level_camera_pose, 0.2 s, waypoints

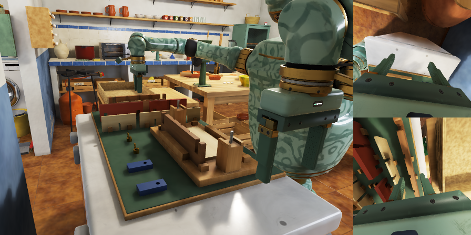R -174 233 1090, 0 100 0, -41 0 91, 40. L 178 180 316, 1 100 0, -91 1 -42, 88. Base. Camera 347, 1 32 95, 100 -4 0
R456558522500600500459500591040 L545545329501600500409501458088 B500500500

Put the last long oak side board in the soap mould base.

R457560522
